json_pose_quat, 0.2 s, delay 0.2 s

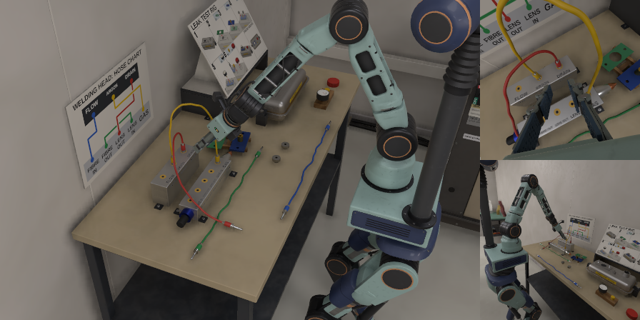R 593 53 163, 60 -14 -79, -25 -97 -2, 36. Base. Camera -36 1266 1204, 30 -72 -63, -92 -39 0
{"arm": {"position": [0.593, 0.053, 0.163], "rotation": [0.030, 0.938, -0.124, 0.324], "gripper": 0.036}, "base": [0.000, 0.000, 0.000]}

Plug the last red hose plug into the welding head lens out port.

{"arm": {"position": [0.568, 0.072, 0.170], "rotation": [0.035, 0.968, -0.092, 0.231]}}
